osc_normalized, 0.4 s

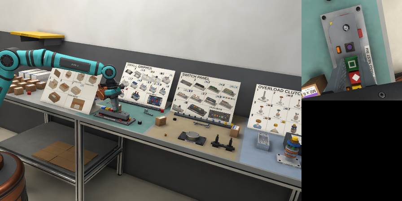R 488 -745 76, 1 -25 -97, -100 -5 0, 23. Base. Camera -656 -1514 601, 86 40 -32, 45 -89 9

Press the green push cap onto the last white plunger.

[-0.004, -0.006, -0.053, 0.000, 0.000, 0.000, 1.00, 0.000, 0.000, 0.000]
